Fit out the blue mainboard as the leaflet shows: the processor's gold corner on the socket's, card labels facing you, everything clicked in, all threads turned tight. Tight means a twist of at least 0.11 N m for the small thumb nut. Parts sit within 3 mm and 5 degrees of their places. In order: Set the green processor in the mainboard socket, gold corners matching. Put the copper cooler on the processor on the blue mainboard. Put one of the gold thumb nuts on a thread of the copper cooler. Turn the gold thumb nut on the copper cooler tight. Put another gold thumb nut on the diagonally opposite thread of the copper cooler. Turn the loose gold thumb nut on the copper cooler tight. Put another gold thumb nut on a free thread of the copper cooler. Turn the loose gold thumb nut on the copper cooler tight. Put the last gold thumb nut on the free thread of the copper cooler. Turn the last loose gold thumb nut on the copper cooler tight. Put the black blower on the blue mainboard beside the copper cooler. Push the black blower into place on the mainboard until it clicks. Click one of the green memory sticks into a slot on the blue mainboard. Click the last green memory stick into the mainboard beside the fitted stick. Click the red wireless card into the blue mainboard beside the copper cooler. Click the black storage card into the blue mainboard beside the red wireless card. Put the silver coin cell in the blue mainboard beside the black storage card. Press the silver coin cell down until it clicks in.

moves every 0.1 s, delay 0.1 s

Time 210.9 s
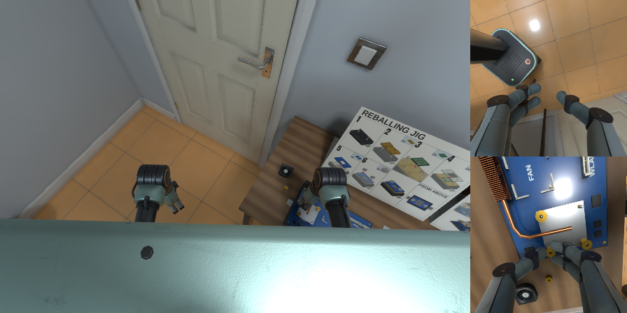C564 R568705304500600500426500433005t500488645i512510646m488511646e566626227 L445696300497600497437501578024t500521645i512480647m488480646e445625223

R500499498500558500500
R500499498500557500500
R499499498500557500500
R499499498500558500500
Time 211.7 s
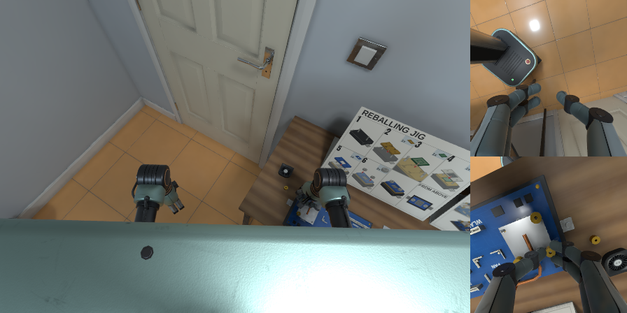C564 R568705303500600499443501582004t500488645i512510646m488510646e566626227 L445696300497600497437501578024t500521645i512480647m488480646e445625223

R499499500500557500500
R499499500500558500500
R499499500500558500500
R499499500500557500500
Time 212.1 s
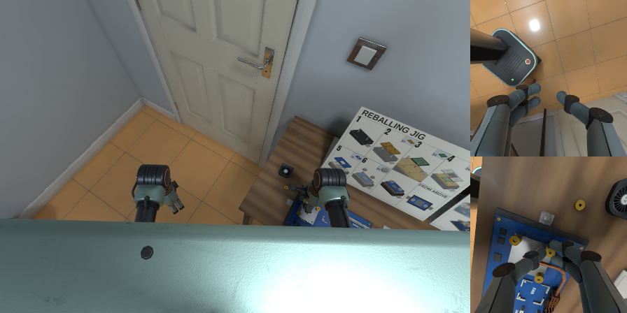C564 R567705303500600499525501597004t500488645i512510646m488510646e566626227 L445696300497600497437501578024t500521645i512480647m488480646e445625223

R499499501500558500500
R499499501500557499500
R499499501500558499500
R500499501501557500500
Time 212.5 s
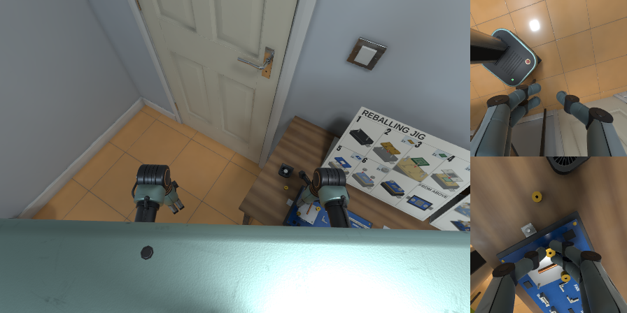C564 R567705303500600499590501544004t500488645i512509646m488510646e565626227 L445696300497600497437501578024t500521645i512480647m488480646e445625223

R500499501501558500500
R500499501500557500500
R501499501500558500500
R501499500500558500500
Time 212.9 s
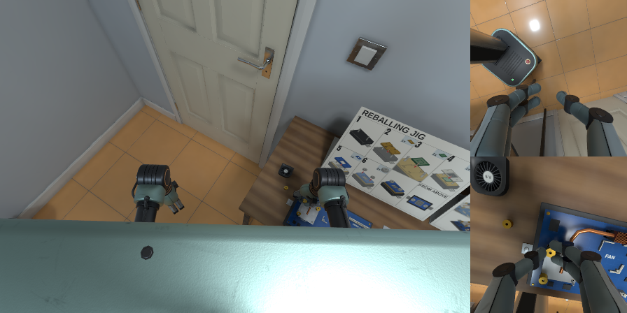C564 R567705304500600500593500463004t500489645i512510646m488510646e565626227 L445696300497600497437501578024t500521645i512480647m488480646e445625223

R501499500500558500500
R501499500500555500500t500507497i500495498m500495498
R501499499500537500500t500503499i500498499m500498499
R500499499500514500500t500499500i500501500m500501500
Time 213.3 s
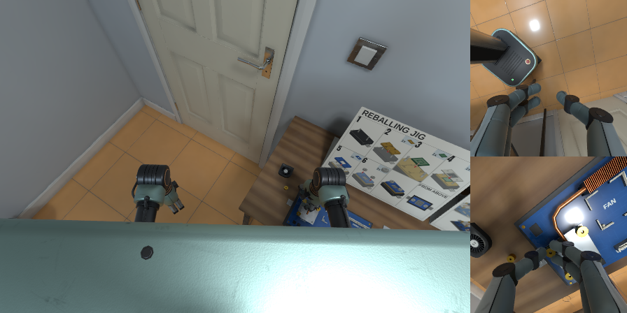C564 R567705304500600500533500406004t500489645i512510646m488511646e566626227 L445696300497600497437501578024t500521645i512480647m488480646e445625223

R500499499t500498500i500502500m500502500
Rt500497500i500503500m500503500
Rt500496500i500504500m500504500
hold
Ri500503500
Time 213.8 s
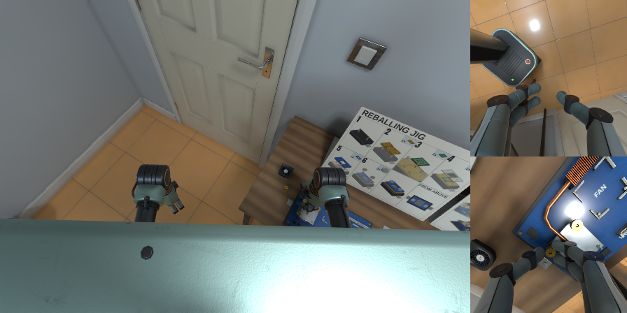C564 R567705304500600500521500402014t500484645i512514646m488515646e566626227 L445696300497600497437501578024t500521645i512480647m488480646e445625223

R500499499500498500500t500499500i500502500
R499498499500479500500t500499500
R499496499500456500500i500501500
R499497498500444500500
R499499498500442500500m500501500
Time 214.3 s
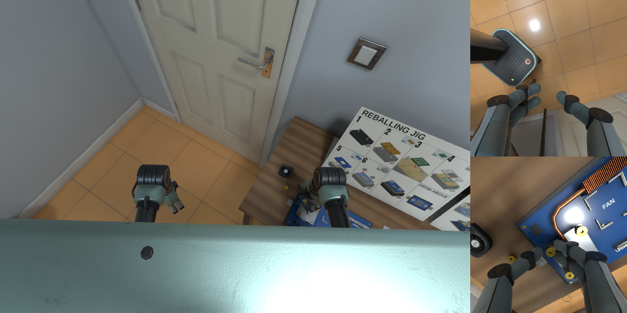C564 R567705304500600500551500414017t500483645i512516646m488516646e566626227 L445696300497600497437501578024t500521645i512480647m488480646e445625223

R499499498500443500500
R499499498500442500500
R500499498500442500500
R500499498500441500500
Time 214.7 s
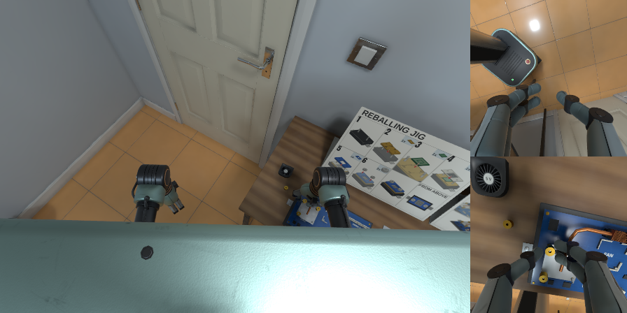C564 R567704303500600500598500482017t500482645i512516646m488517646e565626227 L445696300497600497437501578024t500521645i512480647m488480646e445625223

R500499498500442501500
R500500498500443501500
R501500499500441500500
R501499499500442500500
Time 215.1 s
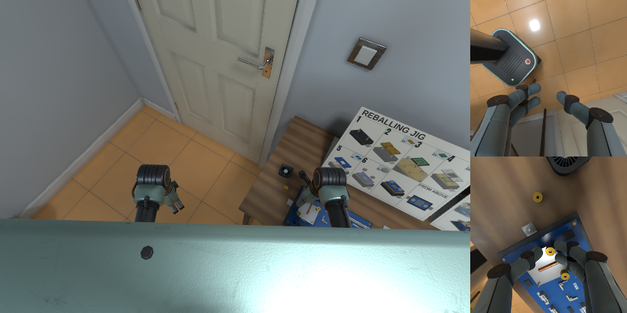C564 R567704303499600499578501563017t500482645i512516646m488517646e566626226 L445696300497600497437501578024t500521645i512480647m488480646e445625223

R501499499500443500500
R501499499500442500500
R501499499500442500500
R501499499500441500500
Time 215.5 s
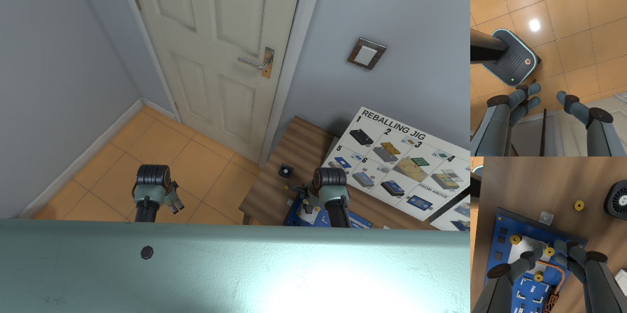C564 R568704303500600499503501600017t500482645i512516646m488517646e566626226 L445696300497600497437501578024t500521645i512480647m488480646e445625223

R501500499500442500500
R501500500500442500500
R501499500500441500500
R500499501500443500500
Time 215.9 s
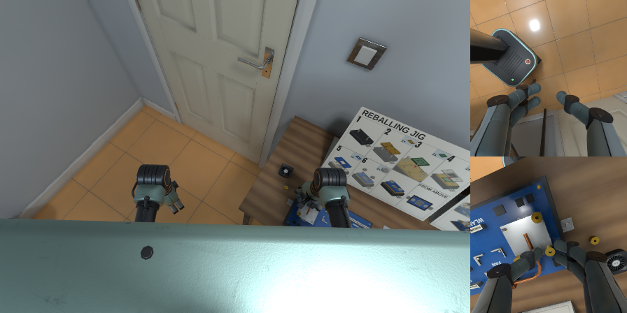C564 R568705303501600499426501567017t500482645i512516646m488517646e566626226 L445696300497600497437501578024t500521645i512480647m488480646e445625223

R500499500500442500500
R500499500500441500500
R498500501500442500500
R497501502500443500500
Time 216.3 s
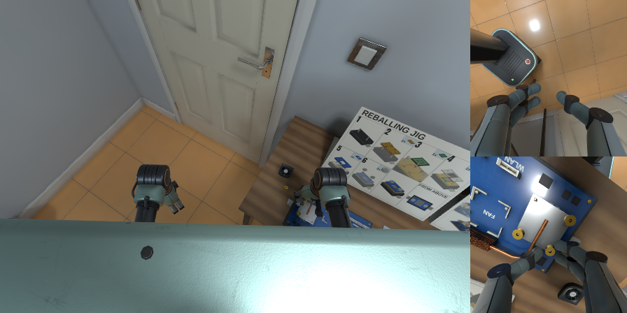C564 R568704303501600500401501486017t500482645i512516646m488517646e566626226 L445696300497600497437501578024t500521645i512480647m488480646e445625223

R497501501500443500500
R497500500500446500500
R498500499500463500500
R500500499500486500500
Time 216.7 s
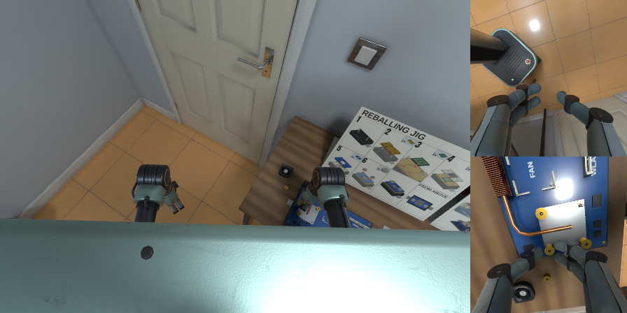C564 R567705304500600500444500417017t500482645i512516646m488517646e565626227 L445696300497600497437501578024t500521645i512480647m488480646e445625223

hold
R500499499
Rt500503500i500497500m500497500
Rt500505500i500495500m500495500
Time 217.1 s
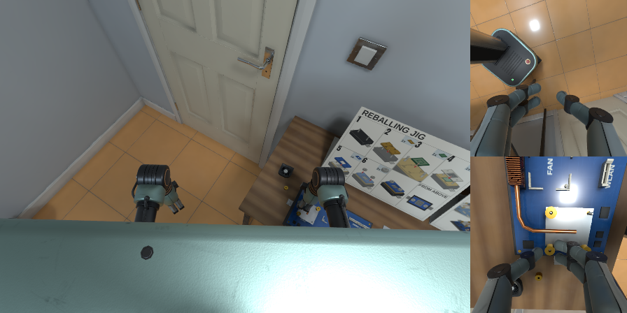C564 R567705304500600500454500411017t500482645i512516646m488517646e565626227 L445696300497600497437501578024t500521645i512480647m488480646e445625223

hold
Rt500505500i500499500m500495500
Rt500499500i500501500m500495500
Rt500499500m500495500
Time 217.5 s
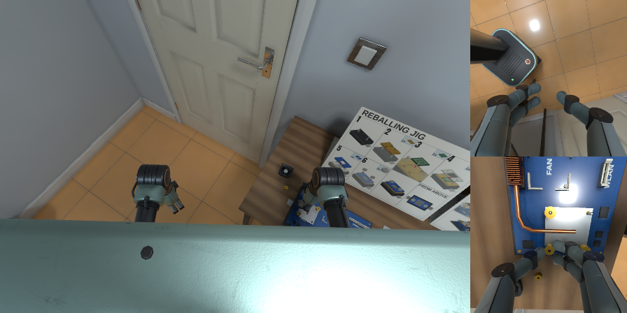C564 R567705304500600500454500411009t500487646i512514647m488512647e565626227 L445696300497600497437501578024t500521645i512480647m488480646e445625223

Rm500495500
Rm500495500
Rt500506498i500495499m500497499
Rt500511496i500492497m500495497
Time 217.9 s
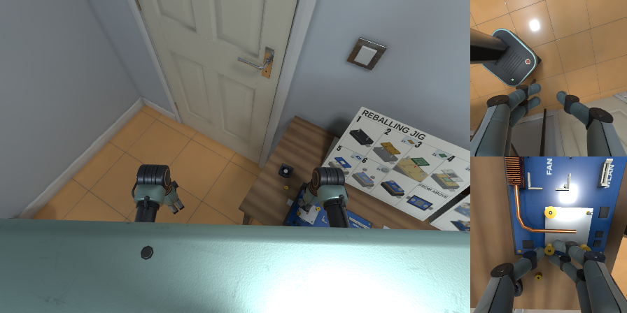C564 R567705304500600500454500411008t500486646i512515647m488506647e565626227 L445696300497600497437501578024t500521645i512480647m488480646e445625223

R500499499500503500500t500509497
R500499499500522500500
R501499499500543500500i500493498
R501499499500554500500t500508496i500492497
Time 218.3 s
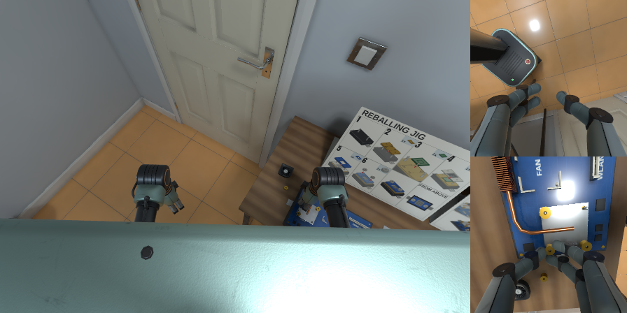C564 R567705304500600500436500423002t500488645i512513646m488502644e565626227 L445696300497600497437501578024t500521645i512480647m488480646e445625223

R501499499500558500500t500509496i500491497m500498499
R501499499500558500500t500511495i500490496m500496498
R500499499500558500500t500512494i500488495m500495498
R500499499500558500500t500514494i500487495
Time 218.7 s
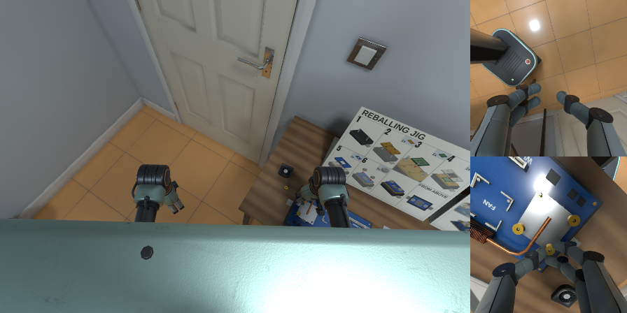C564 R568705304500600500400500497001t500489645i512513646m488500643e565626228 L445696300497600497437501578024t500521645i512480647m488480646e445625223

R500499498501559500500t500515493i500486495m500496498
R500499498501559500500
R499499499500557500500
R499499499500559500500i500486494
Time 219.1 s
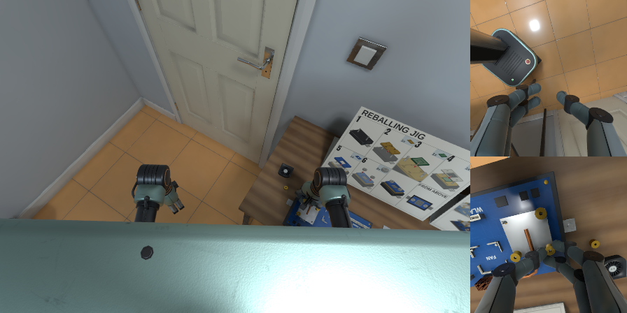C564 R568705304500600500433501574000t500489645i512513647m488498642e566626227 L445696300497600497437501578024t500521645i512480647m488480646e445625223

R499499500500558500500
R499499500501558500500
R499499500501557500500
R499499500500557500500
